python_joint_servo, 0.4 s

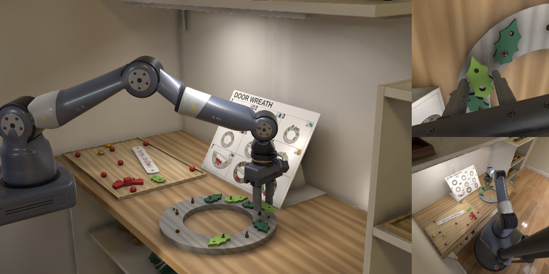R joints 39 76 32 0 72 -142, 570 -415 857, 0 0 -100, -97 -22 0, 39. Torso joints 538. Base. Camera -244 -1414 1460, 51 80 -30, 84 -54 -3
arm.servo_j([0.684, 1.323, 0.555, 0.001, 1.262, -2.480])
arm.gripper.move(0.039)
torso.move(0.538)
base.move(0.000, 0.000, 0.000)

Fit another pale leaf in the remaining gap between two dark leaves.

arm.servo_j([0.682, 1.325, 0.569, 0.001, 1.247, -2.478])
arm.gripper.move(0.029)
